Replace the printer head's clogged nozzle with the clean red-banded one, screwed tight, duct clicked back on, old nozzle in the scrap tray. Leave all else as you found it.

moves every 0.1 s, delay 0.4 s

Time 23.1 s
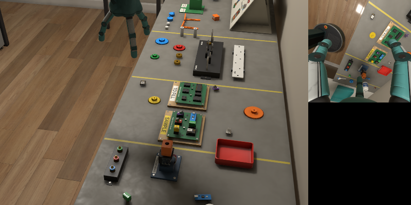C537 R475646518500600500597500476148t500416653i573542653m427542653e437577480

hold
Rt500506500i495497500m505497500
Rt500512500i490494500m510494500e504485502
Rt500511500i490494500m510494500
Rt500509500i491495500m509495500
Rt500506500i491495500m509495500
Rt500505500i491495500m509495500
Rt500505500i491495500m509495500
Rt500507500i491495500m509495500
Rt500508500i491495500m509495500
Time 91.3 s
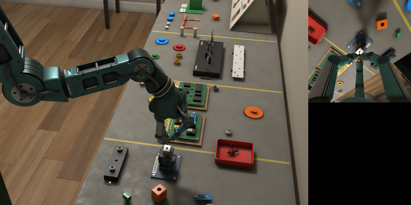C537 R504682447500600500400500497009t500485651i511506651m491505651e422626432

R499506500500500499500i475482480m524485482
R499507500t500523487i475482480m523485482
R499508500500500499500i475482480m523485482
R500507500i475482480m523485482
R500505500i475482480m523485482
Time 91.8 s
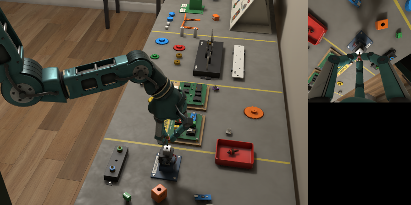C537 R504683447501600500400501497009t500485651i511506651m490506651e422626432

R500504500i476482481m523485483
Ri476482481m523485483
Rt500522487i476482481m522485483
Ri477482481m522485483
Ri477482482m522485484
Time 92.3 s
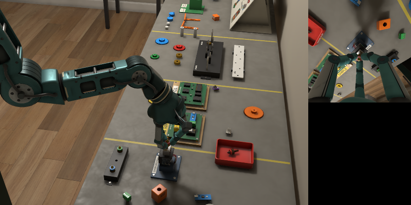C537 R504687447502600500400502497009t500485651i511506651m490506651e421626432

Ri477482482m522485484
R500502500i477482482m522485484
R500504500i477482482m522485484
R500505500i477482482m522485484
R500504500i477482482m522485484
Ri478482482m522485484
R500502499500501500500t501524485i474480478m525483480
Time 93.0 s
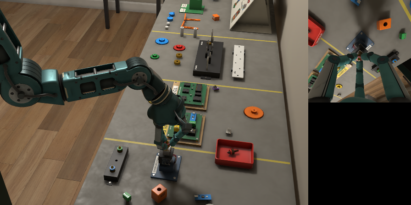C537 R504688447502600500400502497009t500485651i511506651m490506651e421626432

R501502499500506500500t501527483i471479475m528482476
R500502500499512500500t501529481i469477471m531480473
R500502500499521501500t501529480i468477470m531480472
R501502500500531501500i469477471m530480473
R500502500500543501500i469477471m530480473
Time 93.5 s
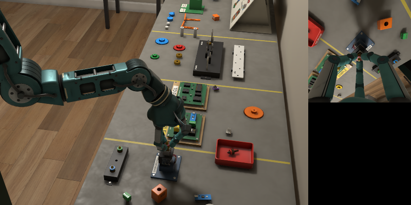C537 R504689447502600501400502499009t500486651i511506651m490506651e421626432

R500502500500553500500t501530480i468477470m531480472
R501502500500558500500i468477469m531480472
R501502499500559501500t501530479i467477468m531480471
R501501499501558501500t501530480i467477469m531480472
R501501499501558501500i468477469m531480472
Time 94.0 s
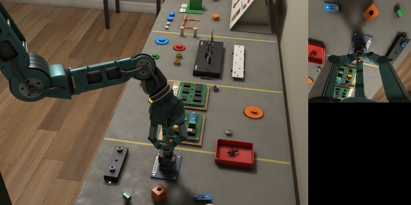C537 R504689448501600500415501552009t500486651i511506651m491505651e425625435

R500501499501558501500i467476468m531480471
R500501499501558500500i467476469m531480472
R500501499501558500500i467476469m531480472
R500501499501558501500t501530480i468476469m531480472
R500500499501558501500t501530480i468476469m531480472
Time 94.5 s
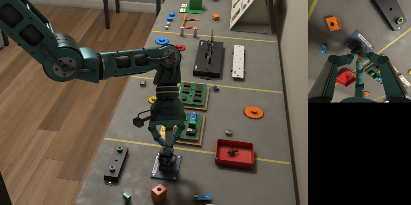C537 R505689448501600500505500600009t500486651i511506651m491505651e443617443

R499500499501557500500t501530480i468476469m531480472
R499500499500557500500t501530480i468476469m531480472
R499500499500557500500t501530480i468476469m531480472
R499500499501558500500t501530480i468476469m531480472
R499500499501558499500t501530480i468476469m531480472
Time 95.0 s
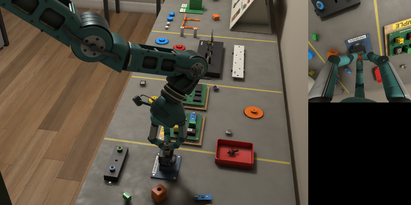C537 R505689447501600500590499543009t500486651i511506651m491505651e461603442

R499500500501557499500t501530480i468476469m531480472
R499500500501557499500t501530480i468476469m530480472
R499500500500557500500t501530480i468476469m530480472
R499500500500558500500t501530480i468476469m530480472
R499500500500558499500t501530480i468476469m530480473
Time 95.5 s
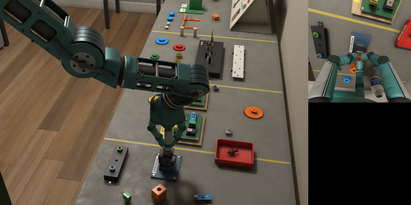C537 R505689447501600499581498442009t500486651i511506651m491505651e458608433

R499500500500557499500t501530480i468476469m530480473
R500500500500557499500t501530480i468476469m530480473
R500500500500556499500t501530480i468476469m530480473
R500500500500551499500t501530480i468476469m530480473
R500500500500544499500t501530480i468476469m530480473
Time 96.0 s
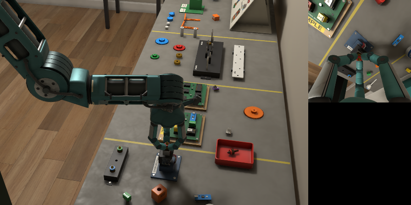C537 R504689447500600499488499401009t500486651i511506651m491505651e439620428

R500500500500535500500t501530480i468476469m530480473
R501499500500525500500t501530480i468476469m530480473
R501499500500514500500t501527483i471477473m527482477
Rt501524485i474479477m524483481
Rt501528481i471477473m527481477
